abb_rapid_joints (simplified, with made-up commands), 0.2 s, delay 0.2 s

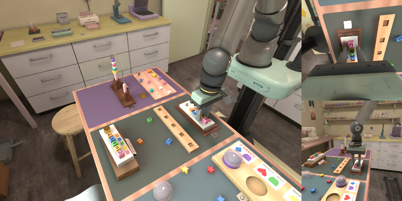R joints -10 34 7 116 -7 31 -67, 481 126 42, 0 0 -100, 100 0 0, 27. Torso joints 490. Camera 859 415 495, -36 -67 -65, -87 49 -2
MoveAbsJ [-10.4,33.8,6.8,115.7,-7.5,30.8,-67.4], v10, fine, tool0;
g_MoveTo 27.2;
Set_torso [490.2];

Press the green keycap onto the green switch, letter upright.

MoveAbsJ [-9.0,32.5,7.2,114.0,-7.1,33.8,-68.4], v100, fine, tool0;
g_MoveTo 30.2;
